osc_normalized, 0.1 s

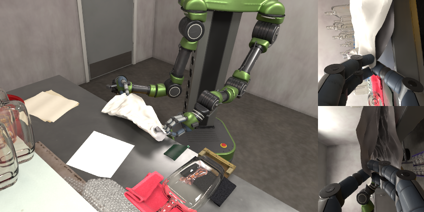R 341 -574 805, 97 25 0, 0 0 -100, 0, tips 0 -7 145, 12 3 147, -12 5 148. L 613 -406 794, 41 -91 -6, 17 14 -98, 0, tips 0 8 145, 12 -3 146, -12 -2 147. Camera 1350 -570 1403, -83 13 -55, 11 99 7

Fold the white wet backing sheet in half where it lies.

[0.010, 0.010, -0.007, 0.000, 0.000, 0.000, 1.00, 0.000, 0.000, 0.000, 0.000, 0.000, 0.000, 0.000, 0.000, 0.000, 0.000, 0.000, 0.000, 0.000, 0.000, 0.000, 1.00, 0.000, 0.000, 0.000, 0.000, 0.000, 0.000, 0.000, 0.000, 0.000]
